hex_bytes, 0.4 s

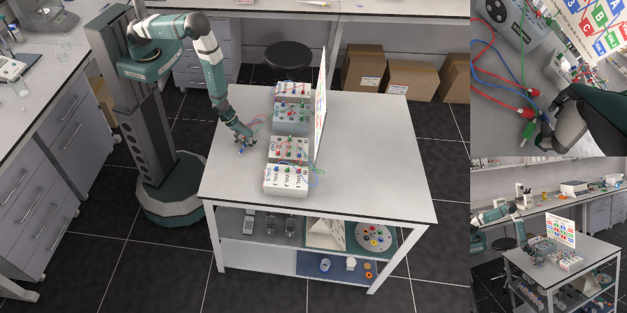R -8 1164 1060, -5 99 -13, 93 0 -38, 14, tips 17 27 106, 17 67 108, 6 44 74. Base. Camera 1173, -4 76 65, 100 5 0

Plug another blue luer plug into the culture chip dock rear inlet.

81280586D800800800DA5800800800800800800800800800800800800
